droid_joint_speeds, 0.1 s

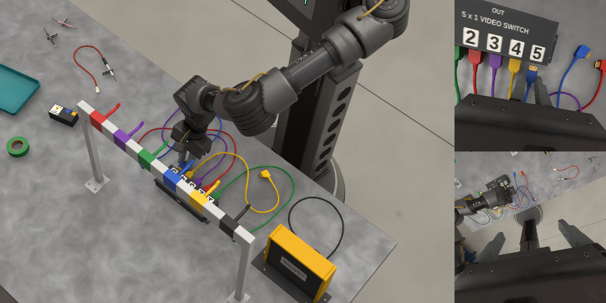R joints 160 17 -119 117 -51 56 -166, 370 -120 602, 0 0 -100, 0 -100 0, 110. L joints 72 -3 -125 81 -56 -28 7, 476 34 22, 26 4 -97, 17 -99 0, 19. Torso joints 933. Camera 1079 838 1668, -37 -39 -84, -77 63 5

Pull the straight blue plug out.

[-0.03, -0.03, -0.03, -0.05, -0.01, 0.00, -0.05, 0.00, -0.05, -0.02, -0.03, -0.04, 0.04, -0.06, -0.02, 1.00, 0.000]
